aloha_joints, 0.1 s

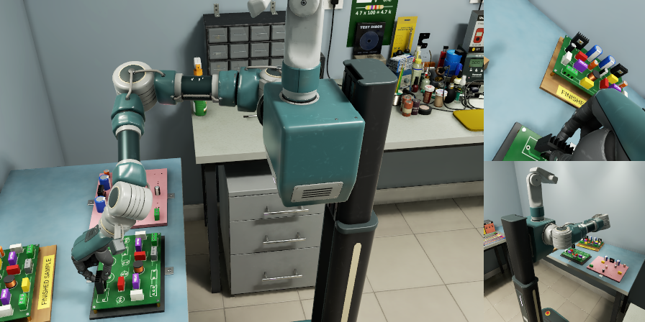R joints 92 14 -111 105 -129 76 -76, 510 79 69, -4 -1 -100, 100 -5 -4, 3, tips 15 33 124, 16 57 125, 7 45 63, -10 42 56, -22 41 51. Torso joints 665. Base. Camera 296 856 885, -12 -82 -56, -99 14 0
[1.612, 0.242, -1.933, 1.827, -2.247, 1.335, -1.320, 0.03, 0.015, 0.033, 0.124, 0.016, 0.057, 0.125, 0.007, 0.045, 0.063, -0.010, 0.042, 0.056, -0.022, 0.041, 0.051, 0.665, 0.000, 0.000, 0.000]

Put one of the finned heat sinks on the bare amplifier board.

[1.603, 0.222, -1.933, 1.814, -2.255, 1.336, -1.311, 0.00, 0.017, 0.050, 0.118, 0.019, 0.040, 0.119, 0.007, 0.045, 0.063, -0.010, 0.042, 0.056, -0.021, 0.041, 0.052, 0.665, 0.000, 0.000, 0.000]
